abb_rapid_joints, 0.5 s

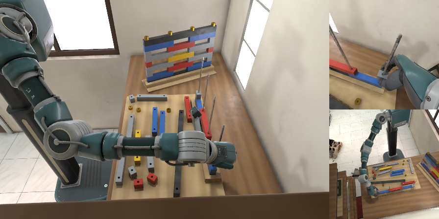R joints 36 46 -11 59 69 -60 -3, 643 -432 147, 7 41 -91, 99 -17 0, 17, tips 16 30 125, 24 61 126, 6 62 125, -10 43 56, -22 42 51. Torso joints 769. Base. Camera 417 -797 743, 11 71 -70, 99 -17 -2
MoveAbsJ [35.6,45.6,-10.9,58.6,69.3,-60.0,-3.0], vmax, fine, tool0;
g_MoveTo 16.9;
Set_thumb [15.5,29.6,124.5];
Set_index [23.9,61.2,125.8];
Set_middle [5.9,61.7,125.2];
Set_ring [-10.3,43.0,56.1];
Set_little [-22.1,41.8,51.0];
Set_torso [768.9];
Set_base [0.0,0.0,0.0];

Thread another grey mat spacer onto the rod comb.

MoveAbsJ [34.7,42.0,-10.6,51.3,70.1,-55.2,-10.0], vmax, fine, tool0;
g_MoveTo 1.9;
Set_thumb [16.0,39.1,122.0];
Set_index [23.4,55.7,124.3];
Set_middle [5.9,58.2,123.7];
Set_ring [-10.7,42.4,55.9];
Set_little [-21.5,41.4,51.3];
Set_base [0.1,0.1,0.0];
